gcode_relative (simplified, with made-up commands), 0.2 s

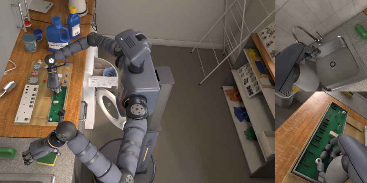R 468 -272 23, -20 -6 -98, 11 99 -8, 2, tips 18 34 106, 19 57 106, 7 44 64, -10 42 57, -22 41 52. L 489 388 402, 0 0 -100, -100 0 0, 96, tips 15 12 123, 21 -106 124, 4 -106 125, -13 -107 122, -28 -104 102. Base. Camera 323 920 1431, -21 -62 -76, -98 17 13

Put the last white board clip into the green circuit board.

T1 G91 G1 X0.0 Y0.0 Z0.0 A0.0 B0.0 C0.0 S1.9
T1 M100 (thumb) -0.6 -4.5 1.6
T1 M100 (index) 0.0 3.3 1.3
